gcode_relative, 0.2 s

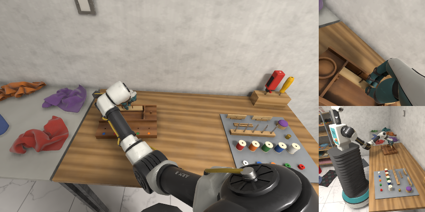R 626 -269 887, 2 -6 -100, 81 -59 5, 0, tips 15 41 124, 23 55 125, 6 55 125, -10 43 56, -22 42 51. Base. Head -37 43. Camera 76 -53 1452, 56 -44 -70, -60 -80 2

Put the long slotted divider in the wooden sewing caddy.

G91 G1 X-1.4 Y-3.0 Z-1.7 A-0.3 B-0.1 C-0.8 S0.1
